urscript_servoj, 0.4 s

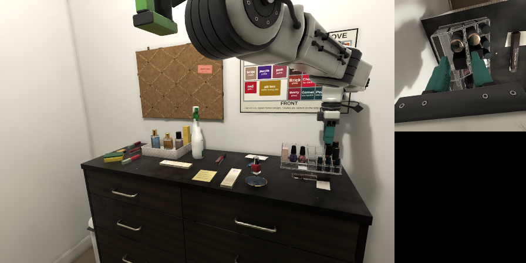R joints 34 79 -82 21 -101 82 76, 976 -226 124, 0 0 -100, -100 0 0, 38. Torso joints 562. Base. Camera 16 -87 361, 88 43 -22, 43 -90 -5
servoj([0.6012, 1.3793, -1.4298, 0.3616, -1.7672, 1.4370, 1.3304])
rq_move(151)
set_torso([0.562])
set_base([0.000, 0.000, 0.0000])

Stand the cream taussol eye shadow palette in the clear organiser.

servoj([0.7199, 1.4320, -1.4431, 0.6590, -1.7555, 1.5324, 1.4953])
rq_move(83)
set_base([0.000, 0.000, 0.0003])
